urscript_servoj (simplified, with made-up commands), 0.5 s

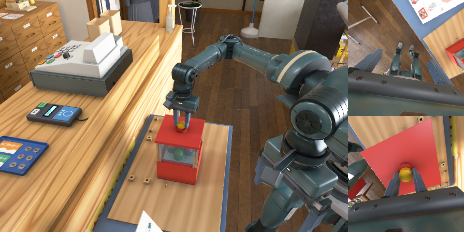R joints 61 85 -60 116 -92 91 166, 363 -406 254, 0 0 -100, 68 -73 0, 31. L joints 112 30 -82 100 -68 104 -106, 406 94 448, 0 0 -100, 0 -100 0, 110. Torso joints 493. Base. Camera 717 275 876, -34 -72 -61, -91 42 1
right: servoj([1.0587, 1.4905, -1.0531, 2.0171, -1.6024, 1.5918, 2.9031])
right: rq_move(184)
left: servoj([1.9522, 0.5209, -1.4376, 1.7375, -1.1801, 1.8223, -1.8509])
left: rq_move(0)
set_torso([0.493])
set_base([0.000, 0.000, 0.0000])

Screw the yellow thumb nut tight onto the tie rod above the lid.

right: servoj([1.0572, 1.4899, -1.0510, 2.0146, -1.6026, 1.5924, 2.8393])
right: rq_move(149)
set_base([0.000, 0.000, -0.0002])
